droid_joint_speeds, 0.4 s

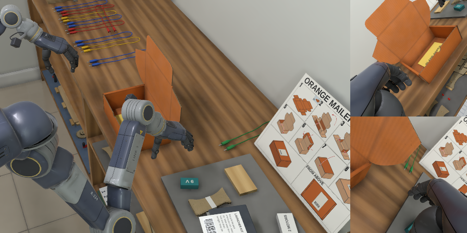R joints 52 36 -56 110 13 -96 34, 496 -278 913, 0 0 -100, 94 -35 0, 93, tips 15 -7 124, 21 101 125, 4 101 126, -13 102 122, -27 97 106. L joints 62 63 -66 99 83 -74 -24, 500 202 982, 9 -11 -99, -62 77 -14, 57, tips 15 -10 124, 21 -83 125, 4 -82 125, -12 -84 122, -27 -85 109. Torso joints 558. Base. Camera -314 -895 1925, 61 45 -65, 62 -78 4

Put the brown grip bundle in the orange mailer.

[0.48, -0.01, 0.12, -0.05, 0.69, 0.25, -1.03, 0.03, 0.000, 0.000, 0.000, 0.000, 0.000, 0.000, 0.000, 0.000, 0.000, 0.000, 0.000, 0.000, 0.000, 0.000, 0.000, 0.00, 0.00, 0.00, 0.00, 0.00, 0.00, 0.00, 0.40, 0.000, 0.000, 0.000, 0.000, 0.000, 0.000, 0.000, 0.000, 0.000, 0.000, 0.000, 0.000, 0.000, 0.000, 0.000, 0.000, 0.000, 0.000, 0.000]
